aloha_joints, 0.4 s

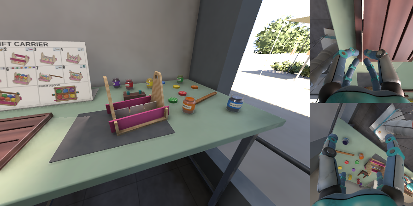R joints 124 87 -92 113 -56 98 141, 363 -318 317, 0 0 -100, 0 100 0, 126, tips 0 -73 123, 72 0 123, 0 72 123, -72 0 123. L joints 65 88 -71 133 -93 76 115, 333 337 52, 0 0 -100, 58 82 0, 20, tips 0 17 123, 17 0 123, 0 -16 123, -17 0 123. Torso joints 394. Base. Head -8 27. Camera 168 -12 198, 88 -12 -46, -14 -99 0
[1.127, 1.532, -1.238, 2.322, -1.623, 1.323, 2.013, 0.16, 0.000, 0.017, 0.123, 0.017, 0.000, 0.123, 0.000, -0.016, 0.123, -0.017, 0.000, 0.123, 2.171, 1.520, -1.605, 1.972, -0.983, 1.712, 2.456, 1.00, 0.000, -0.073, 0.123, 0.072, 0.000, 0.123, 0.000, 0.072, 0.123, -0.072, 0.000, 0.123, 0.394, 0.000, 0.000, 0.000, -0.137, 0.473]

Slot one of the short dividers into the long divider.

[1.111, 1.521, -1.246, 2.311, -1.644, 1.312, 2.019, 0.16, 0.000, 0.017, 0.123, 0.017, 0.000, 0.123, 0.000, -0.017, 0.123, -0.017, 0.000, 0.123, 2.170, 1.520, -1.605, 1.972, -0.983, 1.712, 2.456, 1.00, 0.000, -0.073, 0.123, 0.072, 0.000, 0.123, 0.000, 0.072, 0.123, -0.072, 0.000, 0.123, 0.394, 0.000, 0.000, 0.000, -0.137, 0.473]
